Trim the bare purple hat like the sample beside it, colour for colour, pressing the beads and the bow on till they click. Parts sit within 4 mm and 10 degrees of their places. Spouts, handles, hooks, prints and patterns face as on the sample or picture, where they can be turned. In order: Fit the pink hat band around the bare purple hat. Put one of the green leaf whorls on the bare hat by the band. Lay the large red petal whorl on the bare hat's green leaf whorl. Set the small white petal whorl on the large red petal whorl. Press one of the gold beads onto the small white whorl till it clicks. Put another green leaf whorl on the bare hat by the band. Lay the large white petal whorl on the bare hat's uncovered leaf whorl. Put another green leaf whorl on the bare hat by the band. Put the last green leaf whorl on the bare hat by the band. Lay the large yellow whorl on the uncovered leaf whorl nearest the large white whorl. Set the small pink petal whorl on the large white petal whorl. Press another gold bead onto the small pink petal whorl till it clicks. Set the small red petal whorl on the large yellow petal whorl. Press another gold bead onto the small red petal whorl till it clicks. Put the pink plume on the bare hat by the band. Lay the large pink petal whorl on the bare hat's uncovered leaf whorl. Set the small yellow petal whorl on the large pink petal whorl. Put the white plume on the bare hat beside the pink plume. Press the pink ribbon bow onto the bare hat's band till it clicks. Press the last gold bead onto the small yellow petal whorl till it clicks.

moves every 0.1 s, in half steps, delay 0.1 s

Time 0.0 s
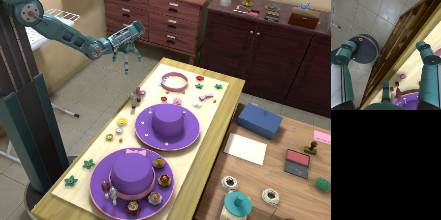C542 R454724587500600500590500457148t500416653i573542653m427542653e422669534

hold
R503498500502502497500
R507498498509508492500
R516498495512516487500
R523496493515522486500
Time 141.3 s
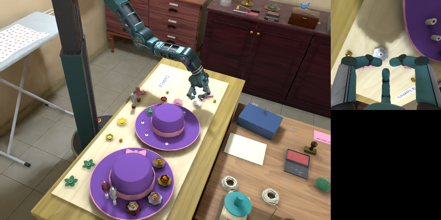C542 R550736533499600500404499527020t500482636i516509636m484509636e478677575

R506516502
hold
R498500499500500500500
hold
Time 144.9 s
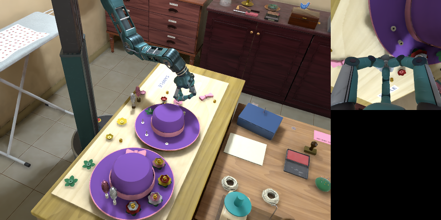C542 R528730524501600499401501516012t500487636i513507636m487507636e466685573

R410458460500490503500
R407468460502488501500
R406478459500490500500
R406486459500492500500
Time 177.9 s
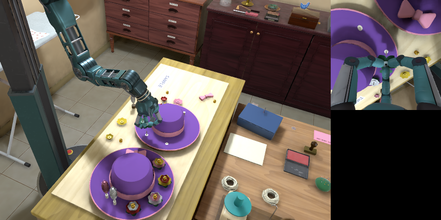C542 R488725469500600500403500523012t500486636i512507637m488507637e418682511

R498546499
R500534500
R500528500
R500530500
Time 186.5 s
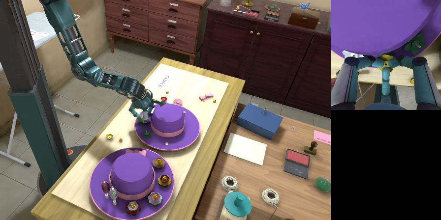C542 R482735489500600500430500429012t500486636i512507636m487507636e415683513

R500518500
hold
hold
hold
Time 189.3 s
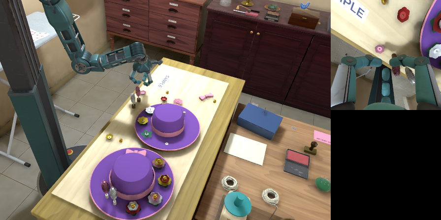C542 R479728547500600500473500404020t500482636i515509637m484509636e410686530

R500544513501496498500
R500520503
hold
hold
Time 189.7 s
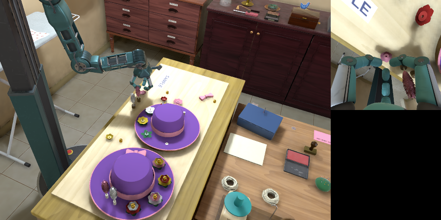C542 R478738552500600500477500403020t500482636i515509637m484509636e409687531

R500500500
hold
hold
R501522498500494500500
R501542498500490500500
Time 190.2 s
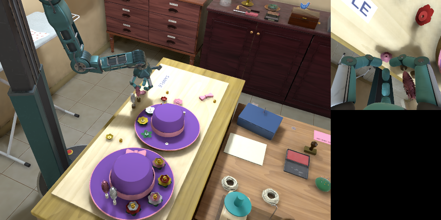C542 R478739552500600500477500403020t500482636i515509637m484509636e409687530

R501544498500492500500
R501536498
R500522500
hold
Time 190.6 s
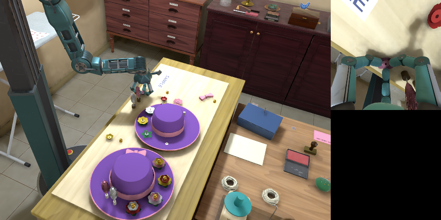C542 R479748551500600500482500402020t500482636i515509637m484509636e410687530

R500500500
hold
hold
Rt500504500i497498500m503498500
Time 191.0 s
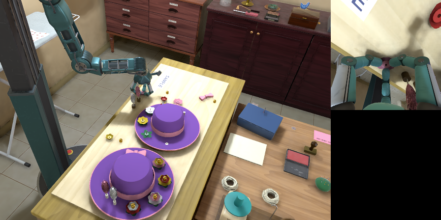C542 R479748551500600500482500402020t500482636i515509637m484509636e410687530

Rt500505500i496497500m504498500
Rt500505500m504498500
Rt500504500i495497500m504498500
Rt500500499i499499499m501499499
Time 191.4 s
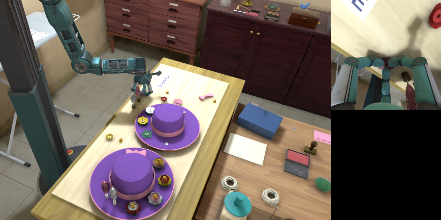C542 R479748551500600500482500402013t500486637i513507637m487508637e410687530

Rt500502498i496498497m504498497
Ri495497496m505497496
Ri495497496
Rt500503498i494497496m506497496
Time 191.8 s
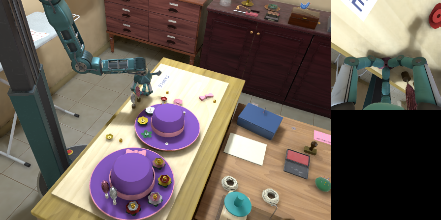C542 R479748551500600500482500402012t500486636i512507637m487507637e410687530

Ri494496495
hold
R500494500m506496495
R501476498500502500500
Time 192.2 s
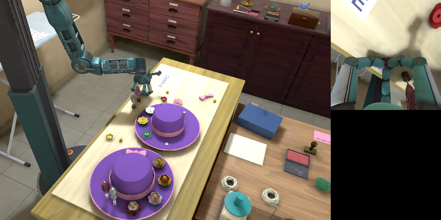C542 R479748551500600500482500402012t500486636i512507637m487507637e410687530

R502452494500506500500
R505426481500516500500
R509412469500528500500
R510410460500534500500i493496495m507496495
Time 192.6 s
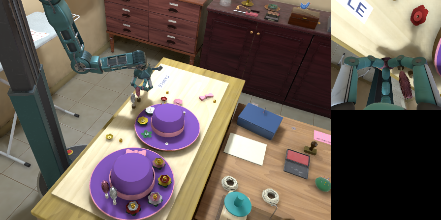C542 R479736549500600500474500404012t500486636i512507637m487507636e409687530

R511422458500536500500t500504498
R511446458499536502500
R511470458499536502500
R514488458500538500500
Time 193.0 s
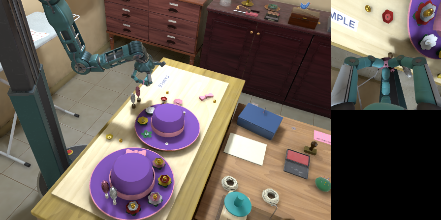C542 R482721540500600500449500414012t500486636i512507637m487507636e411686528

R514496458500538500500
R511500458500536500500
R510502457500536500500
R511504456500536500500
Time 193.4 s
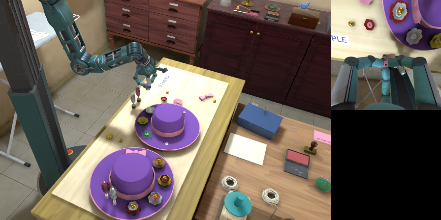C542 R484720530500600501427501431012t500486636i512507637m487507636e410686527

R513502457498538499500
R513502457498538499500
R511502458499536502500
R513502457499536502500
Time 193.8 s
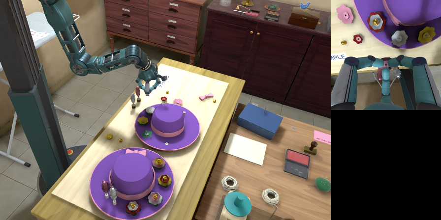C542 R487721521500600501411500454012t500486636i512507637m487507636e410686526

R513504457498536499500
R513506457498536499500
R511510458500534500500
R509518469500526500500
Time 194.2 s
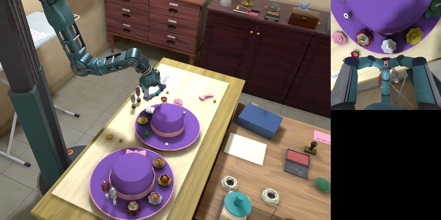C542 R489722511500600501401500483012t500486636i512507637m487507636e412686524

R506522479498516499500
R502514491
R500504500500502500500
hold
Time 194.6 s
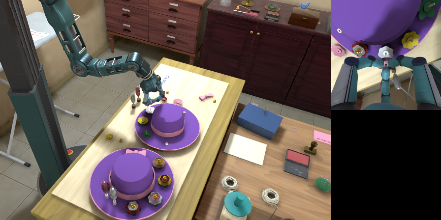C542 R490725508500600500400500490012t500486636i512507637m487507636e412686524

hold
hold
R501524498
R501546498
R501546498
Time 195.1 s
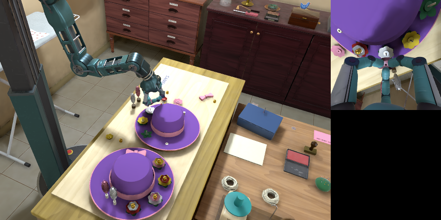C542 R490727508500600500400500490012t500486636i512507637m487507636e411686524

R501534498
R500528500
R500526500
R500518500
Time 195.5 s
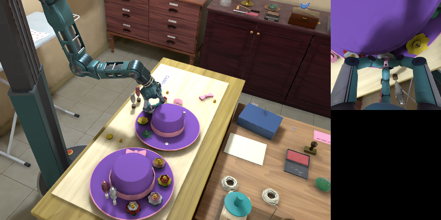C542 R491735508500600500400500490012t500486636i512507637m487507636e410686524

hold
hold
Rt500503498i494497496m506497496
Rt500501500i498499499m502499499
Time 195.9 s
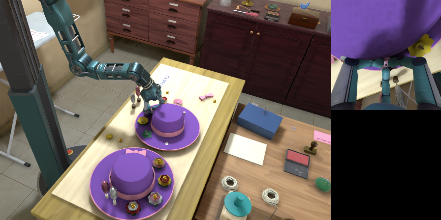C542 R491738507500600500400500490012t500486636i512507637m487507636e410686524

Rt500499500i501500500m499500500
Rt500498500i501501500m499501500
Rt500497500i502501500m498501500
Rt500497500i503502500m497502500
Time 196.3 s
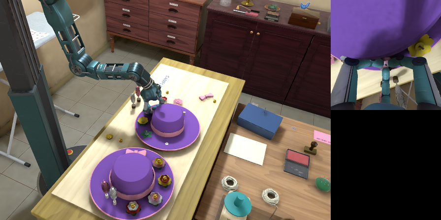C542 R491738507500600500400500490013t500485636i513507637m487508636e410686524

Ri503502500
Rt500498500
R500496500t500499500
R500480500
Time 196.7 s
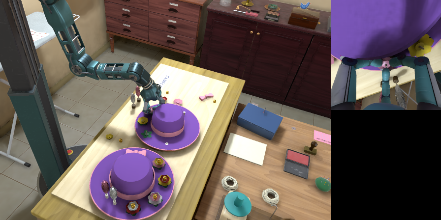C542 R491738508500600500400500490019t500482636i516509637m484509636e410686524

R500462500
R500458500
R500466500
R500480500
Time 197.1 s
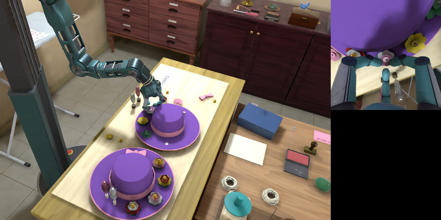C542 R490731508500600500400500490020t500482636i516509637m484509637e410686524

hold
hold
hold
hold
R508502516500492500500
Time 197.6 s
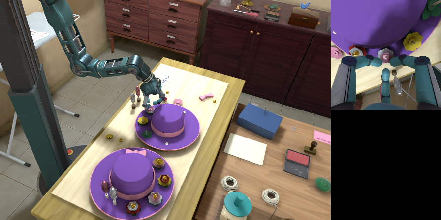C542 R490729507500600500400500490020t500482636i516509637m484509637e411686524

R517504538500484500500
R527506561500476500500
R535508577500468500500
R539510587500464500500
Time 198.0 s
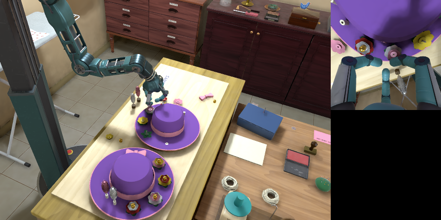C542 R494730515500600500402500480020t500482636i516509637m484509637e413685525

R540510593500462500500
R542510594501462498500
R542512597501462498500
R542512597501464498500
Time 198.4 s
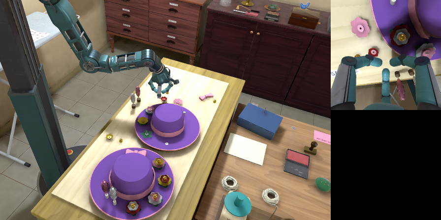C542 R503732534500600500411500454020t500482636i516509637m484509637e422683528

R540514593500468500500
R531522569500476500500
R518528539503486500500
R508520516
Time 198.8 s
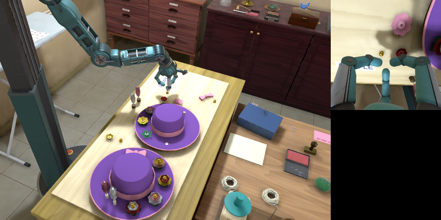C542 R511736553500600499425499434020t500482636i516509637m484509637e432678534

R500506503501498498500
hold
hold
hold
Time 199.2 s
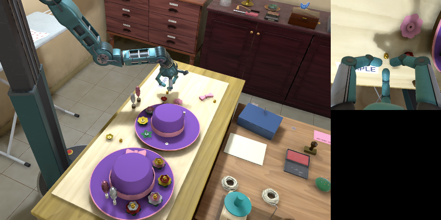C542 R512738555500600500427500432020t500482636i516509637m484509637e434677535

hold
R501522498
R502542497
R501546498
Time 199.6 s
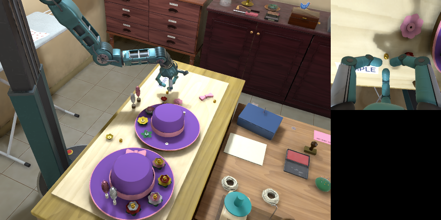C542 R512741555500600500427500432020t500482636i516509637m484509637e434677535

R501536498
R500522500
hold
hold
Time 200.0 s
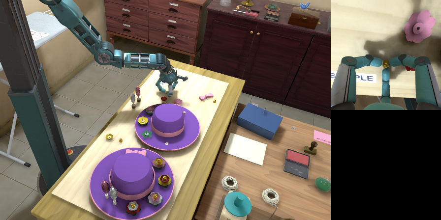C542 R512748554500600500427500432020t500482636i516509637m484509637e435676535

hold
hold
Rt500505500i495497500m504497500
hold
Rt500505500m504497500
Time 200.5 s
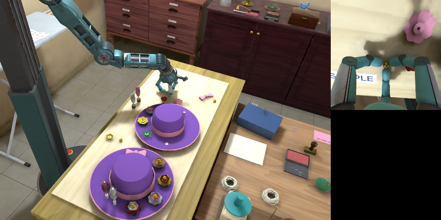C542 R512748555500600500427500432016t500484636i514508637m485508637e435676535

Rt500504500i495497500m505497500
Rt500500499i498499498m502499498
Rt500502498i495497496m504497496
Rt500504496i493496494m507496494
hold
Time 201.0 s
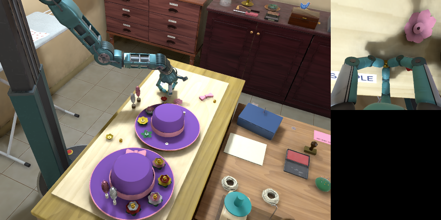C542 R512748554500600500427500432011t500486636i511507636m488507636e435676535

hold
hold
R498480496
R496462489500502500500
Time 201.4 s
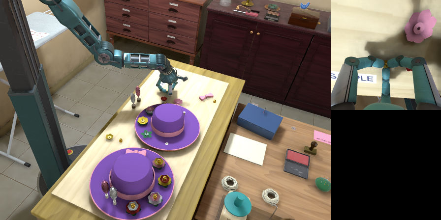C542 R512748555500600500427500432010t500487635i511506636m488507636e435676535

R485456466500504500500
R474456442500506500500
R464462425500506500500
R462466418500508500500
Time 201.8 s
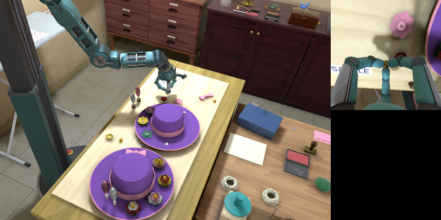C542 R509739548501600500425500434010t500487635i511506636m488507636e430679532

R461468415499510502500
R461468415499510502500
R463468417499510502500
R463470417500512503500
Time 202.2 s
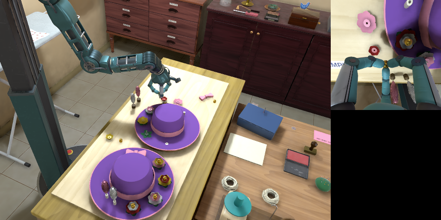C542 R501732530501600500421501439010t500487635i511506636m488507636e421683526

R463472417499514502500
R465474423499512502500
R474492445499508502500
R484510465500506500500
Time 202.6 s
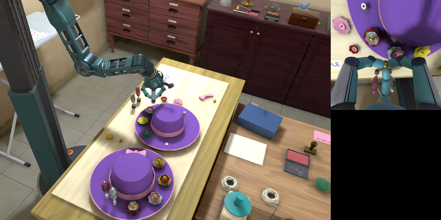C542 R492725512500600500415500447010t500487635i511506636m488507636e416684522

R492514484
hold
R502502501499500502500
hold
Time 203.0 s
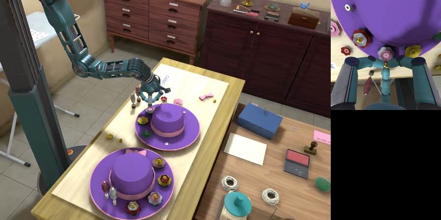C542 R490727508501600500414501449010t500487635i511506636m488507636e414685521

hold
hold
R501516498t500508495i488493491m512492490
R502532497t500514490i481489482m519488482
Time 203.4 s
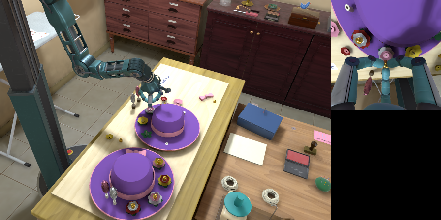C542 R490727508500600500414500449010t500487635i511506636m488507636e415685521

R501534498t500516487i478487478m523486477
R500526500m523486477
R500522500t500516487m523486477
R500520500m523486477
